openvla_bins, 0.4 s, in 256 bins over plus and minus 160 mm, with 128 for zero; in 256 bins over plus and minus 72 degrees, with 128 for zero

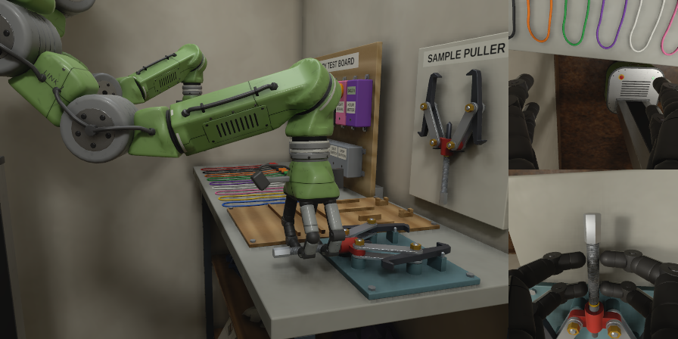R 88 134 598, 3 100 9, -24 -8 97, 13, tips 18 -14 129, 18 15 130, -18 15 130, -18 -14 129. L -186 -78 1200, 1 98 18, 31 17 -94, 126, tips 18 74 147, 18 -74 147, -18 -74 147, -18 74 147. Base. Camera 259, -1 -98 -18

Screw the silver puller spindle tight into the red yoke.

129 125 122 59 131 111 30 128 127 129 128 129 129 128 129 129 128 128 129 128 128 128 128 128 128 255 128 128 128 128 128 128 128 128 128 128 128 128 128 128 128
